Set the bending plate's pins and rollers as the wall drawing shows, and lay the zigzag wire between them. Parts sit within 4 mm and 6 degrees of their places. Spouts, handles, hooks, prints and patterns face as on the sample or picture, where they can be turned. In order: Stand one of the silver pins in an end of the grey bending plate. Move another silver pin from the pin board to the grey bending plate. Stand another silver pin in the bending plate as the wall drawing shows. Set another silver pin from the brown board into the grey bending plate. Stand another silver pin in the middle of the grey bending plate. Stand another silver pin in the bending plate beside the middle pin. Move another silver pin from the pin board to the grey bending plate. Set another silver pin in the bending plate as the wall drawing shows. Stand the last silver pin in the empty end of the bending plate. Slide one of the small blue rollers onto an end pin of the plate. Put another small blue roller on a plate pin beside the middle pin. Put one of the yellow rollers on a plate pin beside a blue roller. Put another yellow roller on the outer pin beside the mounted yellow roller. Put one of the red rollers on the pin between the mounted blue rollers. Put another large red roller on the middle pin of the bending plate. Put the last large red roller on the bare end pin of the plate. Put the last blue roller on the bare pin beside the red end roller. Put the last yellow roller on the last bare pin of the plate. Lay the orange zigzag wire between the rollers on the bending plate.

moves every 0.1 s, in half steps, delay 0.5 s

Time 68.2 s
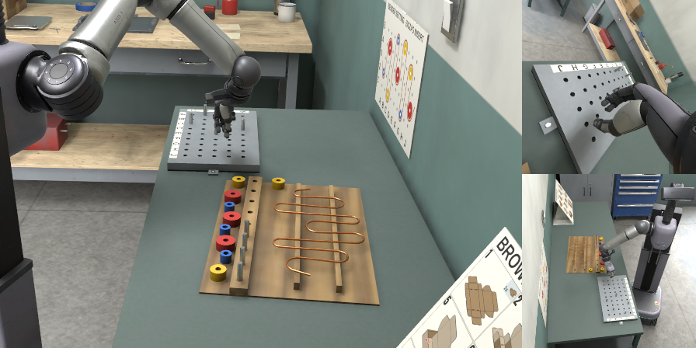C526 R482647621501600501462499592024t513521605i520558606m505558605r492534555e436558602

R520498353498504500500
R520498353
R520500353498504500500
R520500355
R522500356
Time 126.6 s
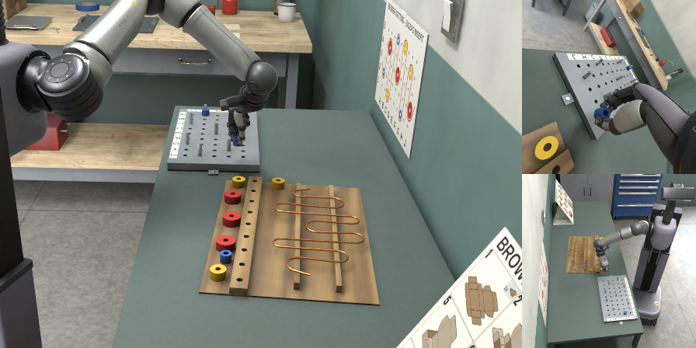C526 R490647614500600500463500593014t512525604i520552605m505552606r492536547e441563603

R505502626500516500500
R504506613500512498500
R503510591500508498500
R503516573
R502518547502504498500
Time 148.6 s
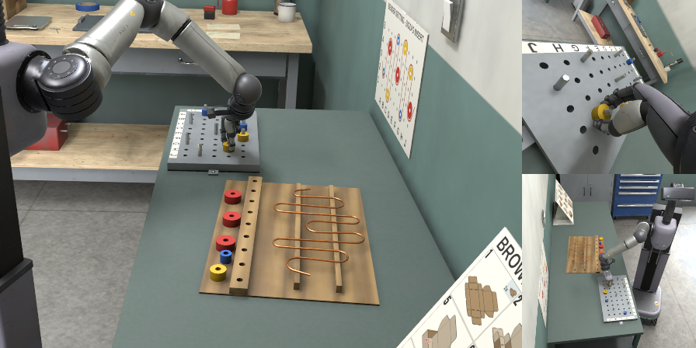C526 R484661634500600500472500596022t513520605i520555606m505555606r492537546e436571610

R497444496r500498506
R498434469i499505499r500499505
R501434438500498500500t500499500r500500504
R504452404
R504470382500498500500
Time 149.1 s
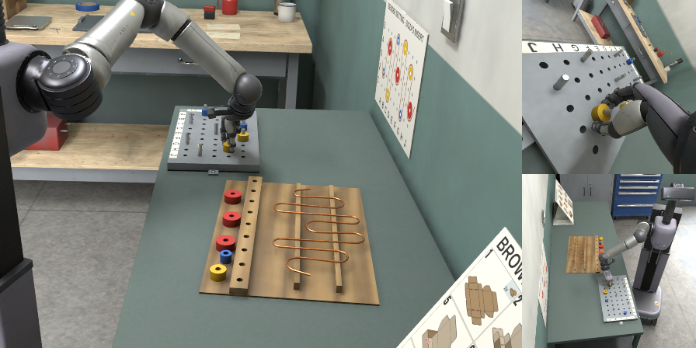C526 R485660634500600500472500596035t513514605i520562606m505562606r492536547e436571610

R506486370500498500500
R506494366500496500500
R504498364500496500500
R504500364500496500500
R504504366
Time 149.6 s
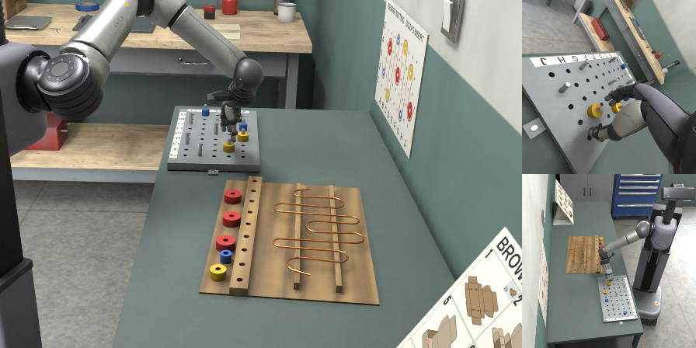C526 R485649626500600500471500596053t513506605i520572605m505572606r492534555e434564607

R505510372500498500500
R504524388500498500500
R503538408
R500548434498498500500
R501550458498498500500
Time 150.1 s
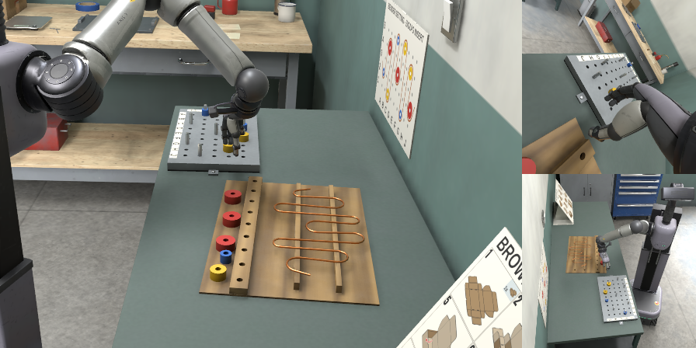C526 R487647599500600500469500595053t513507605i520572605m505572606r492534555e442560599

R498544480
R499532492
R498520498
hold
R498502500
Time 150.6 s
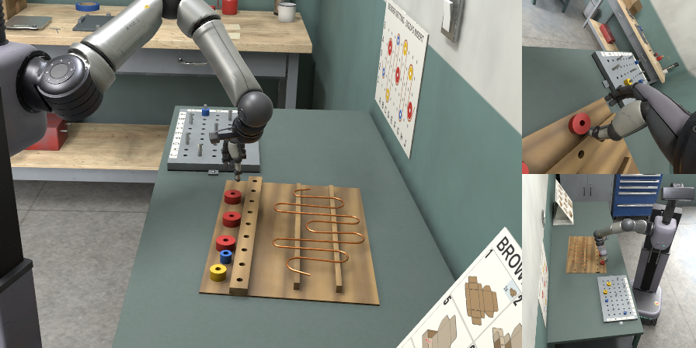C526 R489653577500600501468499595053t513507605i520572605m505572606r492534555e455563591

hold
hold
R498514500t500505500i500495500m500495500
R498530500
R498534500i500495500m500495500
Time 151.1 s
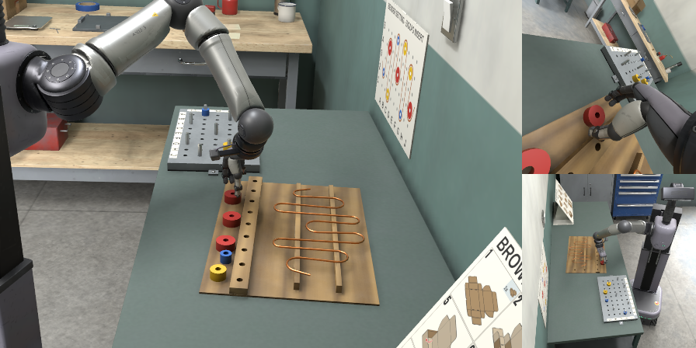C526 R489660574500600500467500595053t513507605i520572605m505572606r492534555e459567590

R498526500t500504500i500495500m500494500
Rt500504500i500495500m500494500
Rt500504500i500495500m500494500
Rt500504500i500495500m500494500
Rt500504500i500495500m500494500
Rt500505500i500495500m500499499
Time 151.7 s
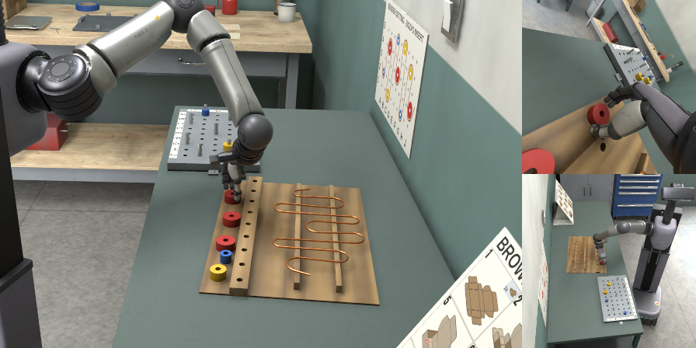C526 R489663574500600500467500595044t513511605i520568605m505567606r492534555e461569590

Rt500504499i500499500m500497499
Rt500511498i500497499m500495498r500500499
Rt501517496i499494498m500491497r500500497
R498496500t501518496i499492498m500491497
R498492500t501518496m500489497
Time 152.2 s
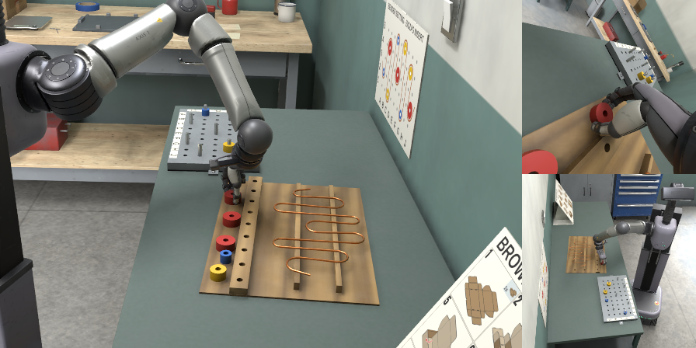C526 R489665574500600500467500595033t513515605i520561605m505560606r492534555e461570589

R498476500r500500498
R498460502r500500498
R497436510r500500498
R497418526500502500500
R495416558500506500500r500500498
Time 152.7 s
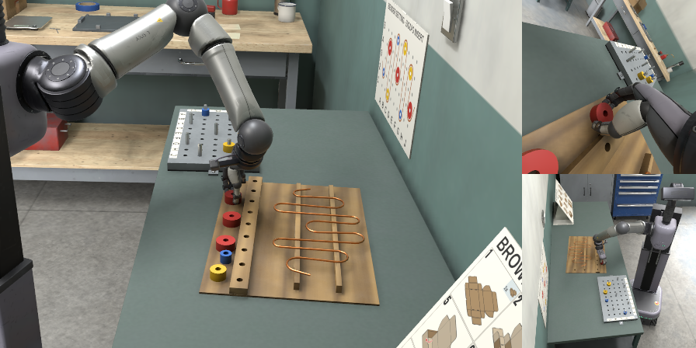C526 R489665574500600500467500595030t513517604i520560605m505559605r492534553e461570589

R495426594500510500500
R493450622500514500500
R491472638500516500500r500501499
R492488646502518500500
R492496648502518500500
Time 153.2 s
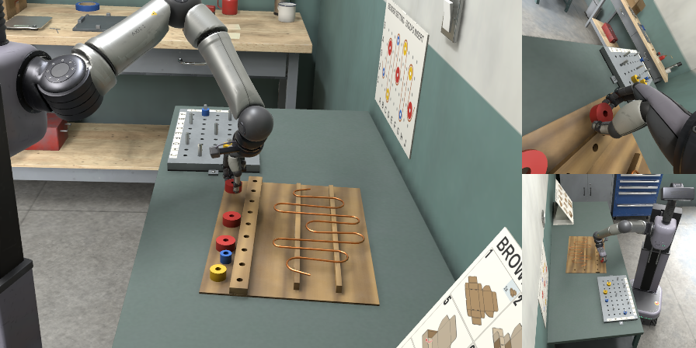C526 R489657575500600500468500595030t513517605i520559605m506559606r492534550e457565591

R492498648500518500500r500501499
R490498648500518500500
R490498648500518500500
R490496650502518500500
R492496648502518498500
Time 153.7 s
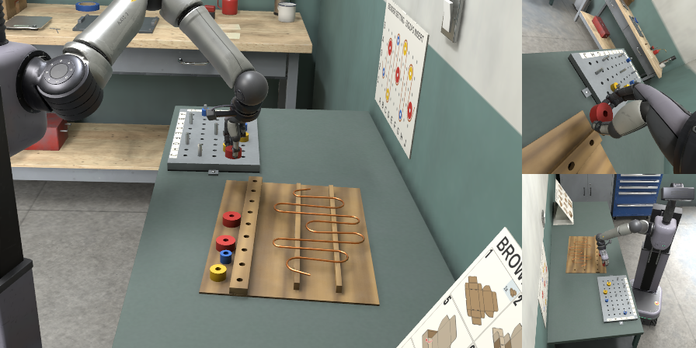C526 R488647599500600500476500597030t513517605i520559605m506559606r492535548e442559600

R492498648502518498500
R492498648502518498500
R492498648502518500500
R490496648500518500500
R493496644500518498500
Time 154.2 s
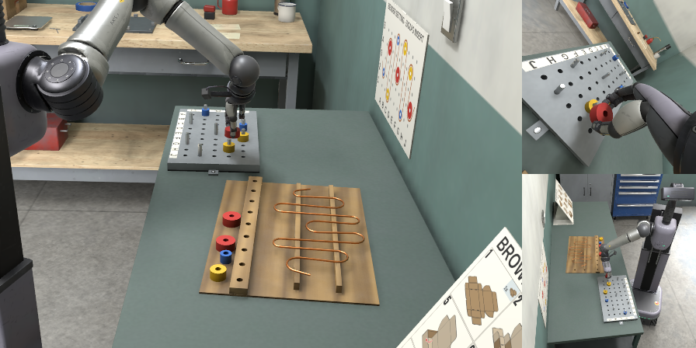C526 R486647629500600499489501599030t513517605i520559605m506559606r492536547e430563608

R492498634502516498500
R494502620502512498500
R496510598502508498500
R499514578
R498518552
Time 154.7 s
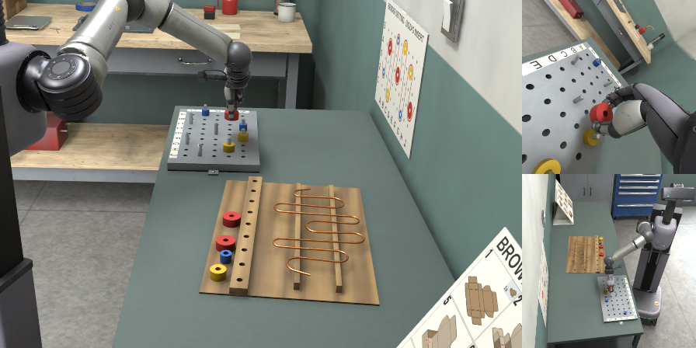C526 R485647660499600499501501600030t513517605i520559605m506559606r492536547e425571613

R498518530500502498500
R499512512
hold
hold
hold
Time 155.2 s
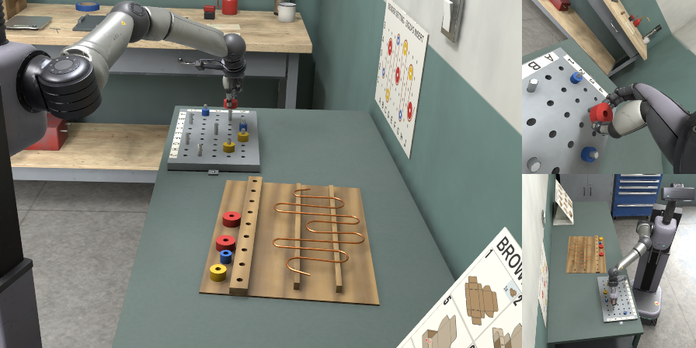C526 R483649684500600500510500600030t513517605i520559605m506559606r492536547e428583616

hold
R498498500
R498498502
R498500502
R498504502
R498508500
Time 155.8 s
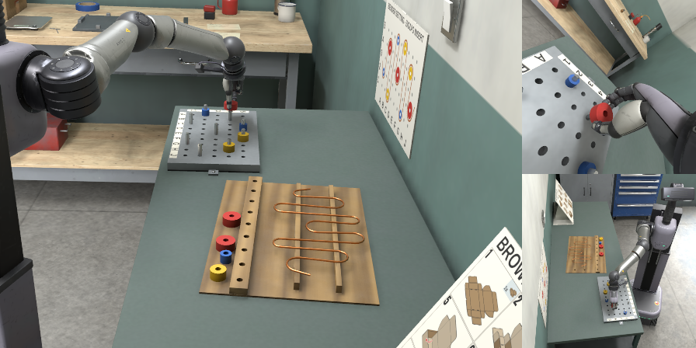C526 R483652688500600500510500599030t513517605i520559605m506559606r492536547e430587617

R498512500
R496512500
R496512498
R496510498
R498512498
R498512500
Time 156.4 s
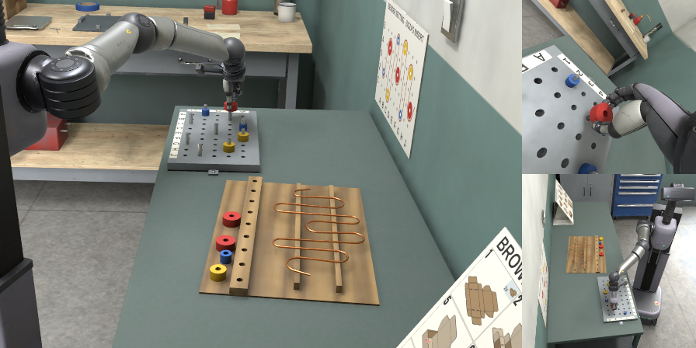C526 R483653688500600500510500599030t513517605i520559605m506559606r492536547e430588617

R498512500
R496512500
R496512498
R496512498
R498512498
